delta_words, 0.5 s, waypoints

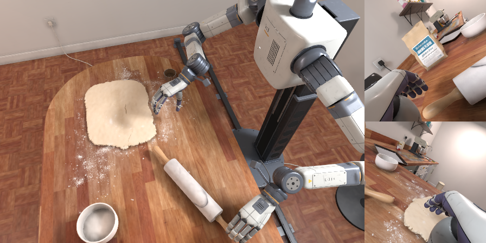R -67 849 672, -24 90 -35, -83 -38 -41, 88, tips 15 -5 124, 21 98 126, 4 98 126, -12 98 122, -28 99 105. L 172 884 218, -34 89 -29, 68 45 57, 62, tips 15 -8 124, 21 -85 125, 4 -85 125, -13 -85 122, -28 -88 109. Camera 949, 0 81 58, 100 1 0

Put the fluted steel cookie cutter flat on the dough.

R right 3 up 2 away 124 tipnear 5 cw 8 tipright 8 open 1t500500500i500500500m500500500r500500500l500500500 L right 6 up 23 away 5 tipnear 2 tipleft 2 open 1t500500500i500501500m500500500r500500500l500500500
